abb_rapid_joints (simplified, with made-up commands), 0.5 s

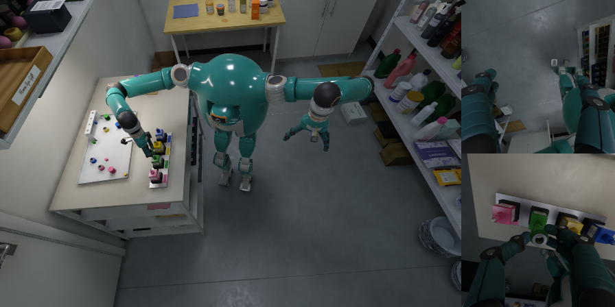R joints 66 78 -35 117 95 -103 -161, 407 -298 1001, 0 1 -100, -82 -57 -1, 20, tips 0 -19 145, 12 18 147, -12 19 146. L joints 108 108 -58 113 -57 114 -51, 308 388 1193, 0 0 -100, 0 -100 0, 126, tips 0 75 145, 12 -74 147, -12 -74 147. Torso joints 465. Base. Camera 818 278 1874, -49 -19 -85, -28 96 -5
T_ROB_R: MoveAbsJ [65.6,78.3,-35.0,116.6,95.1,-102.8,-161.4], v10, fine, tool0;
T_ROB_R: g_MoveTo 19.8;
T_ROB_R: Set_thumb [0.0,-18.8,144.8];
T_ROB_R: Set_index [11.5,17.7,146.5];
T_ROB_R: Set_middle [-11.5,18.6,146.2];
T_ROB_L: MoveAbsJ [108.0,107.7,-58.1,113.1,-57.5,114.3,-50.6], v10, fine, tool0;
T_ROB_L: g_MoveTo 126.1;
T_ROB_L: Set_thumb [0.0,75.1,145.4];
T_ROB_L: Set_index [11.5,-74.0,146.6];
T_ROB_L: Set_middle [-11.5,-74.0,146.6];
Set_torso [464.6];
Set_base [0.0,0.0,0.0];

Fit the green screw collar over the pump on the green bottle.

T_ROB_R: MoveAbsJ [64.0,77.6,-35.9,116.5,93.1,-101.3,-161.8], v40, fine, tool0;
T_ROB_R: g_MoveTo 5.3;
T_ROB_R: Set_thumb [0.0,1.1,135.9];
T_ROB_R: Set_index [11.5,0.9,140.5];
T_ROB_R: Set_middle [-11.5,1.6,140.2];
